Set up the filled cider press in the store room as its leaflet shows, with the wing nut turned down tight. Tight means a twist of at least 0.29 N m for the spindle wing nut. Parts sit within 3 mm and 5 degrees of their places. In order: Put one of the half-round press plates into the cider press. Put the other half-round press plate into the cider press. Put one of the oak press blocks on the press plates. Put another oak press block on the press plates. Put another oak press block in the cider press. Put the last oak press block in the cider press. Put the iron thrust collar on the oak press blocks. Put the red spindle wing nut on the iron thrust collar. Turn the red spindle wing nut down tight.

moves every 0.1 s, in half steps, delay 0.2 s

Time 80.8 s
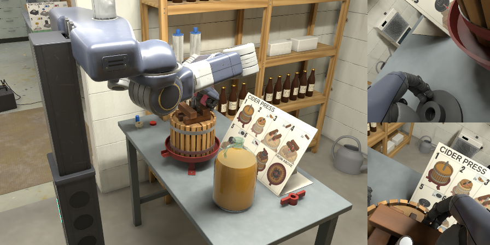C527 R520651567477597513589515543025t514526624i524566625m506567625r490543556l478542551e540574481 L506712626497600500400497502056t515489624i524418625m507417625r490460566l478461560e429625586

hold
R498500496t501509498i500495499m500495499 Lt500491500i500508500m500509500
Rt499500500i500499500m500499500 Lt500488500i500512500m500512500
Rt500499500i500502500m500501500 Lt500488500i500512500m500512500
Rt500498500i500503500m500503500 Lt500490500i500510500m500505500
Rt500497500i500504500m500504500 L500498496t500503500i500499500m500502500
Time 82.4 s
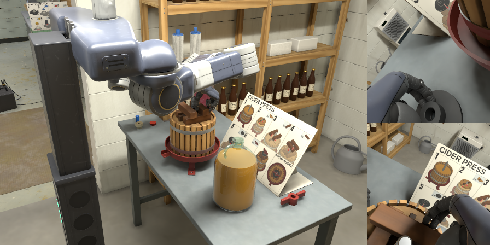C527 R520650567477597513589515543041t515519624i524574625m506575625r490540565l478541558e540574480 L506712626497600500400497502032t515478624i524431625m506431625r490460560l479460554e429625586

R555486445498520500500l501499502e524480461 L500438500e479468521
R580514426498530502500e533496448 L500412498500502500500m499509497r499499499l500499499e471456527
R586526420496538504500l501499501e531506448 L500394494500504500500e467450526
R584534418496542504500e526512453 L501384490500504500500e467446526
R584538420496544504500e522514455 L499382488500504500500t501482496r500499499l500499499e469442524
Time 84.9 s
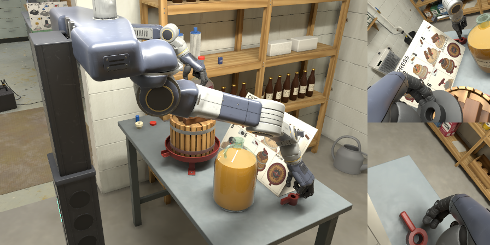C527 R604701496487596524578525443041t515519624i524574625m506575625r490540566l479539560e552602444 L510629571496600501402496521032t515478624i524430625m506431626r490458556l478458551e411575599

L498494498
R498506498t500496500i500504500m500503500 L498498498
R498518500 L496508500498500496500
R496530502t500497500 L496518500
R496540500 L496528498
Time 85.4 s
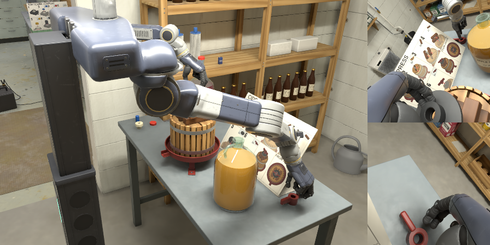C527 R604702496487596524578525443042t515518624i524575625m506576625r490540566l479539560e552603445 L510629571496600501402496521032t514478624i524430625m506431625r490457556l478458551e411575599

R498536498 L496532496
R498524498 L498534496
R498512496 L498530498e506516500
L498524496500500498500e502512500
L498518496e504508500
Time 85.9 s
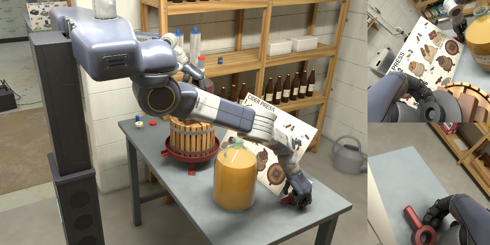C527 R604711497487596524578525443048t515515624i524578625m506578625r490540566l479539560e548610449 L509638571498600500402498521032t514478624i524430625m506431625r490457556l478458551e410581598

L498510496
R498498498 L498502498
hold
hold
hold
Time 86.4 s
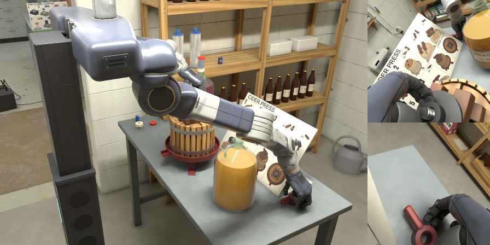C527 R604712496487596524578525443048t515515624i524578625m506578625r490540566l479539560e547611450 L509644571499600500402499521032t514478624i524430625m506431625r490457556l478458551e410583598

Rt500509500i500492500m500491500 L498498496t500491498i499505499m500505498
Rt500513500i500488500m500488500 Lt501500500i500501500m500501500
Rt500508500i500492500m500492500 Lt500501500i500498500m500498500
Rt500503499i500502500m500501499 L498498498t500502500i500497500m500497500
Rt501510497i499501499m500498497r500500497l500500498 Lt500503500i500496500m500496500
Rt501516496i499496498m500495497 Lt500507500i500493500m500492500r500501502l500501501
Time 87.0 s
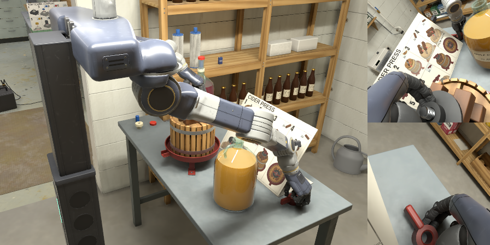C527 R604712497487596524578525443034t515521625i524569626m506570626r490540566l479539560e547611450 L509644571499600500402499521035t514480625i524429626m506430626r490457556l478458551e410583598

Rr500500497l501500497 Lt500505500i500494500r500500504l501502505
Rt501515497i500493499m500491498r500500497 Lt501503500r500501504l500501503
Rt500512497i500494499m500492498r500500497l501501498 Lr500503504l501502505
Rt500509499i500496500m500494499r500500497l500500498 Lm501500500r500502504
Rr500500497l500500498 L500494498r500501505l501501504
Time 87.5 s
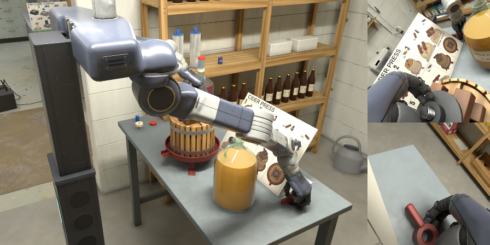C527 R604712497487596524578525443032t515523624i524571625m506571625r490540562l479539556e547611450 L509644571499600500402499521050t514486625i524421626m506421626r490458560l478459554e410583598

Rt500510498l500500498 L500484496l500500502
R498492498t500511498r500501498l500501498 L498466498
R498482498 L498444498l500500501
R498464498t501511498i499496499m500493498r499501498l500501498 L493434520
R498440498t501512497i499495498m500492497r499501499e523454475 L483436557e474478493
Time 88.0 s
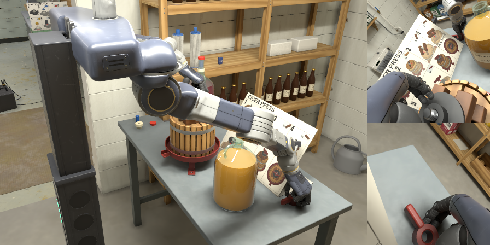C527 R604711496487596524578525443033t515523624i524570625m506571625r491540558l479540553e547610450 L509640571499600500402499521050t515486625i524421626m507421626r490460566l479461559e410582598

R494414498t501513497i499493498m500491497l500501499 L476444585
R488392495r500502499 L471456601
R482382497t501513497e522422455 L470466607e482506493
R474380499e516420461 L470468607e492502500
R464382502e510422466 L472468607502500498500e502500500
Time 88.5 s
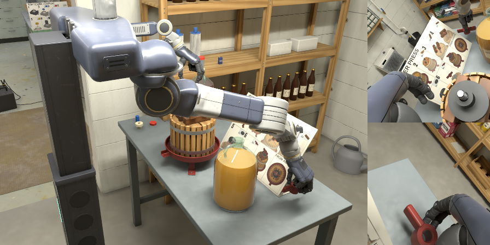C527 R603693496488596524578525443031t515525624i524570625m506571625r490542557l478541551e554597440 L505624589499600500402499521050t515486625i524421626m507421626r490460566l479461560e403578596

R456386508502496500500e506424470 L473468603e510498505
R445390513502486500500e499428474 L473470591e516492509
R435396521500472502500e495434478 L480472575500500500500e519490511
R428404528500460502500e493442482 L485478555e522490509
R422414536500452502500e491446486 L490484534
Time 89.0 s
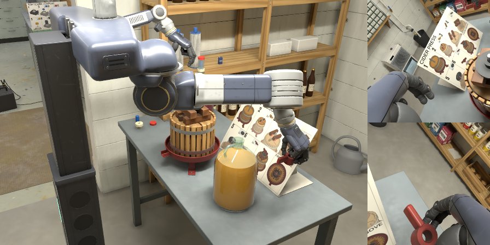C527 R593662498487596524581524447031t515525624i524570625m506571625r490543556l478542551e556575430 L497616618500600500402500521050t515486625i524421626m507421626r490460566l479461560e402578595

R416422542500446502500e492458498 L493490516
R411430550502444502500e492462504
R411440554502442502500e493470514
R411448560500440500500e497482524
R413454562500440500500e500492530
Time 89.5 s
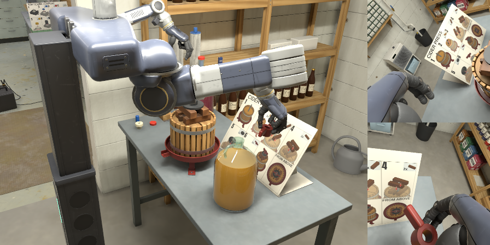C527 R570640508477596515596525488031t515525624i524570625m506571625r490543556l478542551e554560428 L495612627500600500402500521050t515486625i524421626m507421626r490460566l479461560e405577596

R413462566500440502500e500494542
R414468568502440502500e499500550
R416472572502440500500e499506556
R416476576502440500500e497512568
R416478580500440502500e492516578
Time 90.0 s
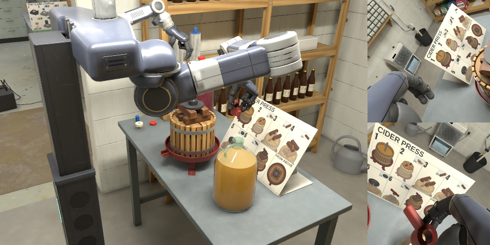C527 R545629525472596500587525543031t515525624i524570625m506571625r490543556l478542551e553557438 L495612627500600500402500521050t515486625i524421626m507421626r490460566l479461560e405577597

R418482584500442502500e488522583
R419488588502444500500e479526591
R425494590502446500500e471528595
R433496593502452500500e461530598
R445502587502460500500e458532586
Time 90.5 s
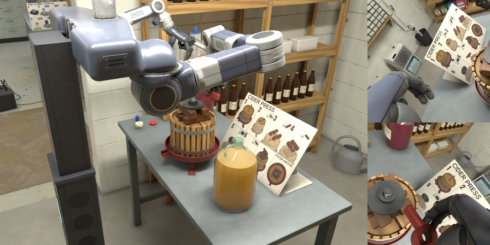C527 R522624548476596484549526583031t515525624i524570625m506571625r490543556l478542551e550562460 L495612627500600500402500521050t515486625i524421626m507421626r490460566l479461560e405577596

R462512572502470500500e458530572
R481516549502480500500
R495516526502488500500
R500510508
R502502498
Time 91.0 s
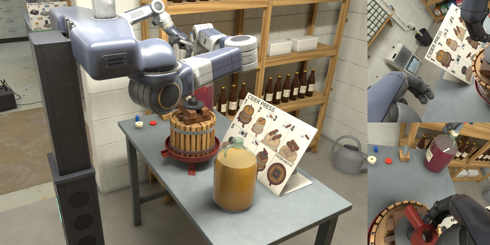C527 R509627570483596477517526595031t515525624i524570625m506571625r490543556l478542551e539569481 L494612627500600500402500521050t515486625i524421626m507421626r490460566l479461560e405576596

R500498496
Rt502514497
hold
hold
R500496496506500496500
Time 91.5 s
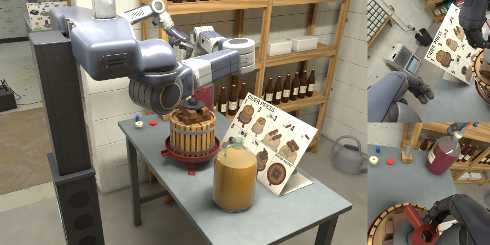C527 R509629572483596477515525595031t515525624i524570625m506571625r490543556l478542551e538571482 L495612627500600500402500521050t515486625i524421626m507421626r490460566l479461560e405576596

R498496492512498495500
R499496490516498493500
R499498490520500493500
R498502492518500493500
R496504492512500495500
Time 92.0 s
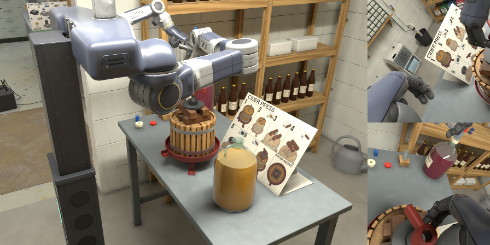C527 R509629571487598485515517597031t516525624i524570625m506571625r490543556l478542551e541571479 L495612627500600500402500521050t515486625i524421626m507421626r490460566l479461560e405576596

R496506494506500498500e504498492
R498508496
R498506498
R500504498502502500500
R498502496502516500500
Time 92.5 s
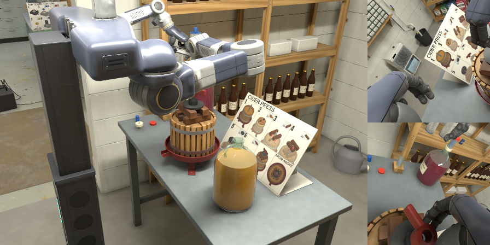C527 R509631571490599495516507599031t516525624i524570625m506571625r490543556l478542551e543570475 L494612627500600500402500521050t515486625i524421626m507421626r490460566l479461560e405576596

R498498496500532500500
R498500496498554498500e479472523
R498500496498572498500
R498500496500584500500e457480548
R498500496500590500500
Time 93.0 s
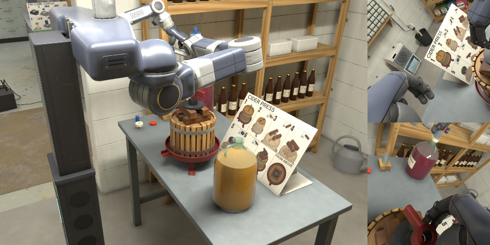C527 R509632571489599498539506592031t515524624i524570625m506571625r490543556l478542551e541567478 L495612627500600500402500521050t515486625i524421626m507421626r490460566l479461560e405576596

R498500496500590500500e441498559
R498500496500588500500
R498498496500574500500
R498498496498556500500e454508536
R498500496498538500500
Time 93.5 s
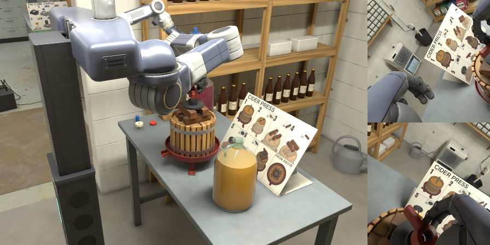C527 R509632571491599507594506533031t515524624i524569625m506571625r490543556l478542551e527565491 L494612627500600500402500521050t515486625i524421626m507421626r490460566l479461560e405577597

R498498496500522500500
R498494496
R498490496500502500500
hold
hold
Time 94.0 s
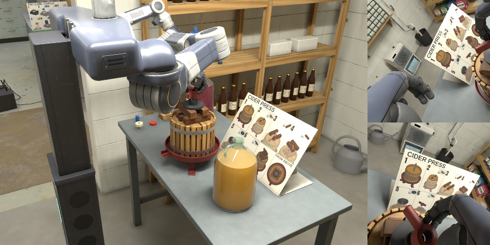C527 R509632571494599509600506502031t515524624i524570625m506571625r490543556l478542551e520566497 L495612627500600500402500521050t515486625i524421626m507421626r490460566l479461560e405576596

hold
Rt501507499i499497500m500496499
Rt500499500i500499500m500499500
R500494496t500498500i500501500m500501500
Rt500497500i500503500m500503500
Rt500497500i500504500m500504500
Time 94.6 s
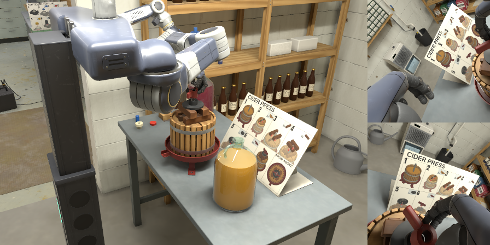C527 R509631571494599509600506502032t515524625i524570625m506571626r490543556l478542551e520566497 L495612627500600500402500521050t515486625i524421626m507421626r490460566l479461560e405576596

R498500496t500493500i500507500m500506500r500499502l500499501
Ri500505500r500499504l500499504
Rt500496500l500499503
Rr500499506l501499505
Rl500500503
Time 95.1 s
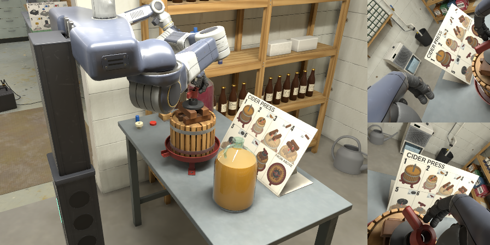C527 R509631571494599509600506502046t515516625i524577625m507578626r490542558l478541553e520566497 L494612627500600500402500521050t515486625i524421626m507421626r490460566l479461560e405576597

R498494496r500499505l500500503
R498488498498500500500r500500502
R500474498r500500502
R500456498l501500501
R500452496
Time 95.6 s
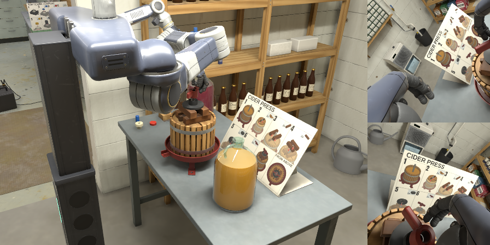C527 R509630571494599508600506501048t515515625i524578625m507579626r490540565l478540558e520566497 L495612627500600500402500521050t515486625i524421626m507421626r490460566l479461560e405576597

R498462496l500499501
R498478496l500499501
hold
hold
hold
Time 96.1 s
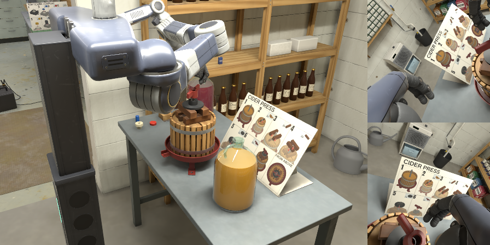C527 R509620571494599508600506502048t515515625i524578625m507579626r490541566l478539559e520562496 L494612627500600500402500521050t515486625i524421626m507421626r490460566l479461560e405576596

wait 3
R500500496
Re496494500
hold
hold
R498498496i500501500
Rt516507500i501511500m500504501r500499501
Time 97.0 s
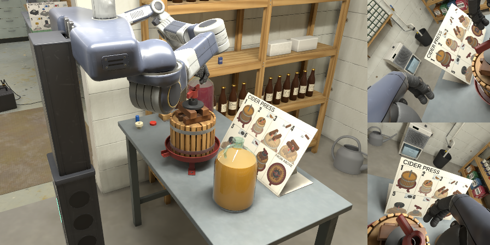C527 R509621571494599508600506501048t515515625i524578625m507579626r490541566l478539560e519561496 L495612627500600500402500521050t515486625i524421626m507421626r490460566l479461560e405577597

Rt542529493i502533495m500518502r499500517l500500504
Rt552550477i502550483m499552493r496527548l497508530
Rt534564461i501546476m498557485r493579545l487542544
Rt502561456i500526483m498544480r494597513l479576522
Rt485540472i500510492r496572482l482569497
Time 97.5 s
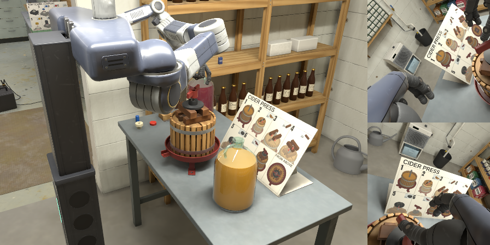C527 R509621571494599508600506501052t566552611i526621615m506617625r488552606l479542581e519561496 L494612627500600500402500521050t515486625i524421626m507421626r490460566l479461560e405576597

Rt490516488i500506494m499510491r500521488l495535486
Rt497500501i497494506m499499501r500502497l501511491
Rt497486510i491464523m499462518r501475514l502497502
Rt487472513i491431527m500413506r504433510l507462513
Rt475461507i495425514m502408468r506411475l515427496
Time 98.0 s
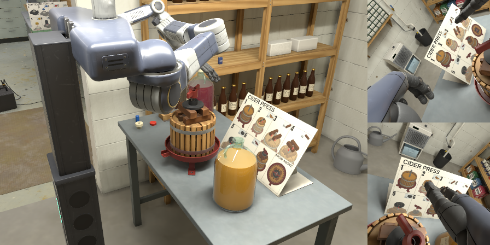C527 R509621571494599508600506501026t561599577i524635606m504645610r483635606l460618590e519561496 L495612627500600500402500521050t515486625i524421626m507421626r490460566l479461560e405576597

Rt468460496i500446500m503442450r505435450l515433466
Rt477472495r503475458l504464458
Rt487485496i501490497l505493475
Rt495497495m500500496r501499494l503500494
R500498496500498500500t498498498i500497499r500500496l501500497 Lt500503500i500496500m500496500
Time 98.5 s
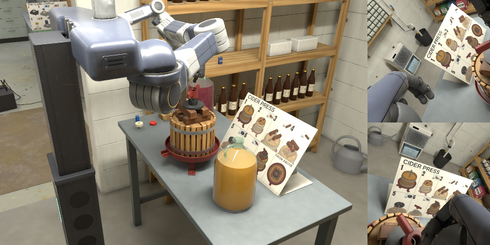C527 R509621571494599508600506501000t525548584i517551625m506544577r490540571l476538564e519561496 L494612627500600500402500521050t515486625i524421626m507421626r490460566l479461560e405576597

R502500498500490498500t498497498i500498499m500500499 Lt500512500i500487500m500487500
R506502500500480498500i500498500 Lt500519500i500483500m500481500
R512504503498464496500 Li500486500
R516504507498450494500 Li500492499
R520504507498444492500i500502501e533496474 Li500497500
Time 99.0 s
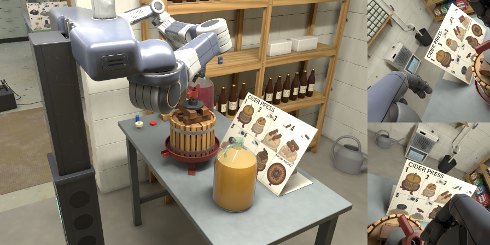C527 R510621572494600506599505513000t521544580i517546624m506544574r490540567l477538560e521561495 L494612627500600500402500521081t515501625i524406626m507405626r490460566l479461560e405576597

R522506507498440492500e536494470
R522506507500438492500e538500468
R520506507502440492500e540508464
R520508505502442492500e538508462
R520512497502448492500
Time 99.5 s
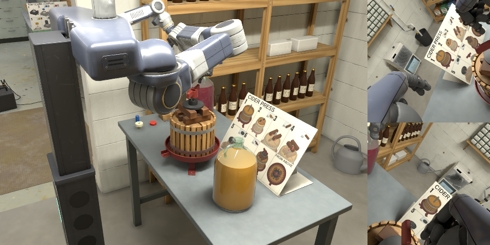C527 R516623575500600503577498564000t521544580i517548625m506544574r490540567l477538559e531560487 L495612627500600500402500521090t515506625i524401626m507401626r490460566l479461560e405576596

R516524469502468496500
R505536442
R484532431
R463522434e511490479
R448510451
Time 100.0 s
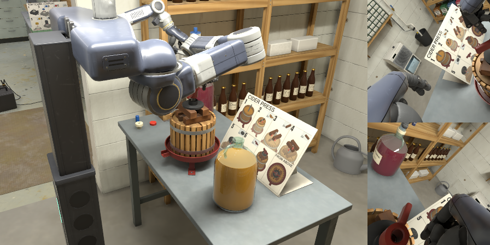C527 R520630567503600505553495584000t521544580i517548625m506544574r490540567l477538559e542562476 L495612627500600500402500521090t515506625i524401626m507401626r490460566l479461560e405577596

R437502477
R425500510
R424502538e455508564
R444500567e448516567
R480500583e453524558
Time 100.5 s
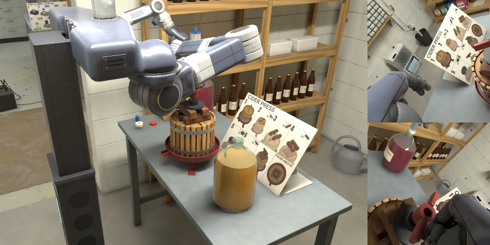C527 R504632562502600505554495584000t521544580i517548625m506544574r490540567l477538559e540561477 L495612627500600500402500521090t515506625i524401626m507401626r490460566l479461560e405577597

R524500579e470520535
R561500559i499501500
R585500522
R589500483
R573500444i499502501e549490444
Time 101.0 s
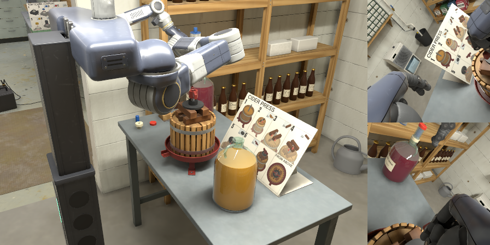C527 R507633581502600504553495584000t521544580i518546624m506544574r490540567l477538559e530566489 L494612627500600500402500521090t515506625i524401626m507401626r490460566l479461560e405577597

R542500416e547478436
R497498410i499503501e535478446
R456500418e518482467
R426500450e494486504
R411500485
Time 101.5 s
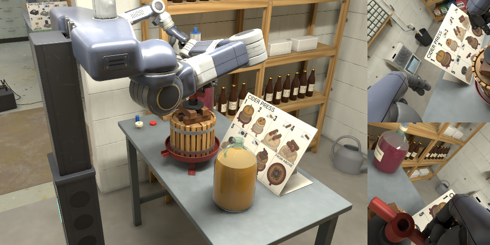C527 R518633564502600505554494584000t521544580i517550625m506544574r490540567l477538559e543563475 L495612627500600500402500521090t515506625i524401626m507401626r490460566l479461560e405576596

R416500530i500498499
R437502563i500497499e448518569
R474502581e453520558
R514500583i500498499e466520538
R555500561e489522515
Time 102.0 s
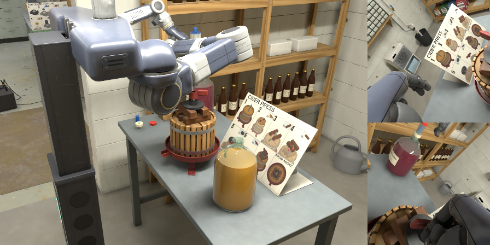C527 R499633569502600504554495584000t521544580i517547624m506544574r490540567l477538559e535563484 L494612627500600500402500521090t515506625i524401626m507401626r490460566l479461560e405576596

R582500532e512518493
R589500489e536504466
R579500450e549494446
R546500422i499502501e549486436
R507498408i499502501e539482442
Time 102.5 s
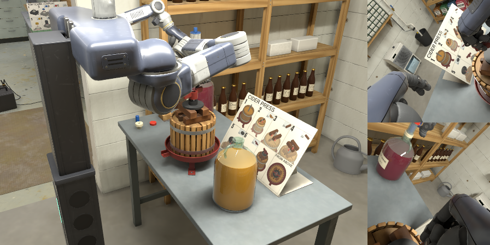C527 R516634579502600504554495584000t521544580i518545623m506544574r490540567l477538559e534567486 L495612627500600500402500521090t515506625i524401626m507401626r490460566l479461560e405576597

R462498418e520482465
R429500440i500499500e500488496
R413502482i500499500e476498535
R411500521e459508560
R433500557i500498499e450518568
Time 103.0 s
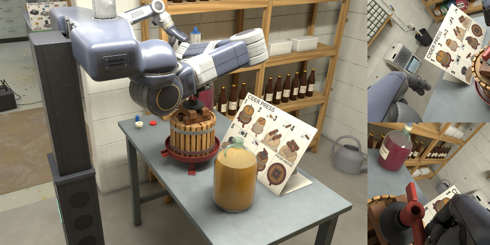C527 R511634560503600505554494584000t521544580i517550625m506544574r490540567l477538559e543563474 L495612627500600500402500521090t515506625i524401626m507401626r490460566l479461560e405576596

R464502580e449518561
R510502583i500498499
R549500569
R578498536
R590500499e529506473
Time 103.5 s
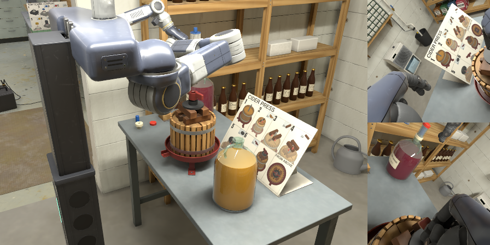C527 R501635578502600504554495584000t521544580i518545623m506544574r490540567l477538559e531567489 L494612627500600500402500521090t515506625i524401626m507401626r490460566l479461560e405577597

R580500456e545492452
R554498427e551486437
R512498413e541484442
R472500412e526480455
R435502437i500499500e502488492
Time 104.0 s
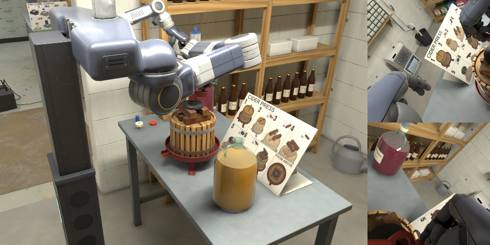C527 R520635571502600505554495584000t521544580i517546624m506544574r490540567l477538559e540567479 L495612627500600500402500521090t515506625i524401626m507401626r490460566l479461560e405576597

R413500470e481494527
R411500515i501496498e461504556
R425502552i500497498e450514568
R460502576i500498499e451520562
R500500584i500499500e460520546
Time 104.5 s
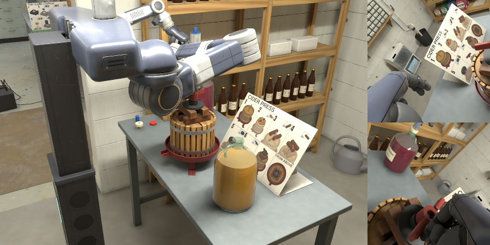C527 R502635563503600505554494584000t521544580i518545623m506544574r490540567l477538559e539564479 L494612627500600500402500521090t515506625i524401626m507401626r490460566l479461560e405577596

R542500570e481522523
R574500546i500498499e502518502
R588500505e527510475
R584500466e547500450
R559500435i500502501e551490439
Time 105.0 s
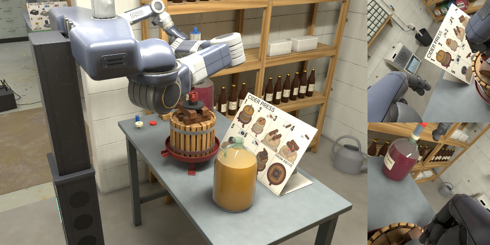C527 R509636581502600504554495584000t521544580i519540621m506544574r490540567l477538559e531569489 L494612627500600500402500521090t515506625i524401626m507401626r490460566l479461560e405576597

R530498421e543486442
R500498428e528488457
R481498443e515488473
R474500461i500498499
R475500475
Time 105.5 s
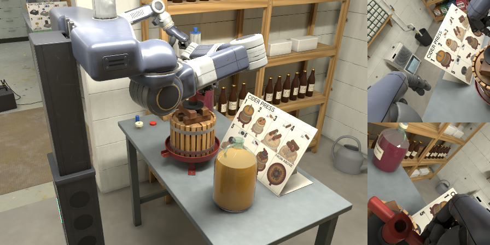C527 R520636565502600505554494584000t521544580i518545623m506544574r490540567l477538559e543566475 L495612627500600500402500521090t515506625i524401626m507401626r490460566l479461560e405576596

R483500483i500494498
Ri501491496
Ri502489496
Ri501491496
Ri502488495
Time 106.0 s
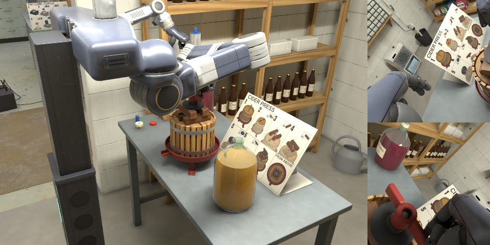C527 R517635561503600505554494584000t521544580i516552626m506544574r490540567l477538559e544565472 L495612627500600500402500521090t515506625i524401626m507401626r490460566l479461560e405577596

R492502494i502486495
Ri503485494
Ri503484494 L496498494
Ri503483493
Ri501485493
L498496494
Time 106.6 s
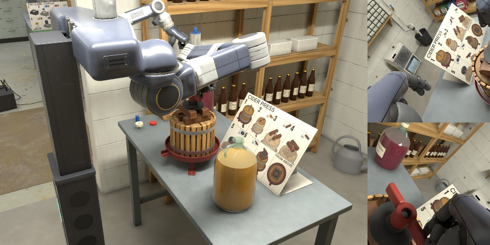C527 R517636561503600505554494584000t521544580i519550625m506544574r490540567l477538559e544565472 L495613627500600500402500521090t515506625i524401626m507401626r490460566l479461560e405577596

Ri501485493
Ri499487494
R490500495
R498498500i502484493
R506486508i500488495
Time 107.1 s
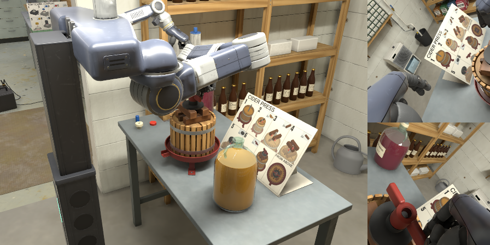C527 R517636561503600505554494584000t521544580i518549625m506544574r490540567l477538559e544565472 L495612627500600500402500521090t515506625i524401626m507401626r490460566l479461560e405577596

R511468517i501488495
R515448515i502492496e494474500
R518430505i501496498
R527442475500502500500i499504502
R547480436498508500500i498508504e525482441
